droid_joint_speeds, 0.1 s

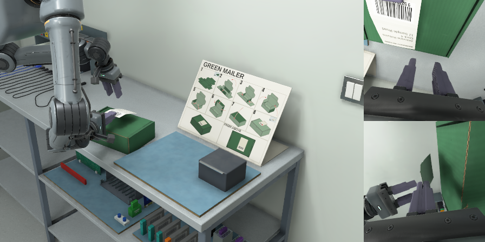R joints -24 24 -54 89 55 25 -67, 302 -132 980, 99 16 -3, -3 0 -100, 0. L joints 16 4 -58 97 -7 -94 70, 395 -63 1021, 31 3 -95, -8 100 0, 35. Torso joints 657. Base. Camera -709 -1158 1701, 73 51 -47, 57 -82 1

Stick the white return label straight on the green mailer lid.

[0.02, -0.04, 0.00, -0.04, 0.00, 0.01, 0.00, 1.00, -0.01, 0.01, 0.01, 0.01, 0.00, 0.00, -0.01, 0.63, 0.000, 0.000, 0.000, 0.00]
